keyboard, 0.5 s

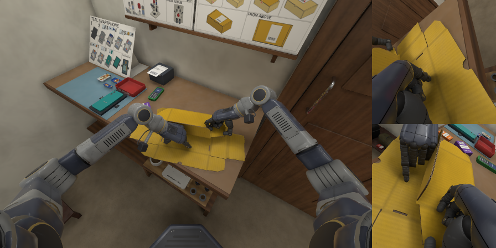R 139 538 400, -8 98 -18, -92 0 38, 28, tips 15 17 107, 16 76 107, 6 44 74, -10 40 66, -21 39 60. L -34 573 357, 3 98 17, -99 1 15, 64, tips 6 6 123, 12 -101 125, 6 -44 72, -9 -40 63, -20 -39 57. Base. Head 0 50. Camera 586, 0 77 64, 100 0 0

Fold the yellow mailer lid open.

R> d2 r12 w24 k7 e8 j9 z3 index -1 1 1 L> k4 j1 x19 thumb 0 -19 2 index 0 19 2 middle 0 0 -2 ring -1 0 -2 little 1 0 -4
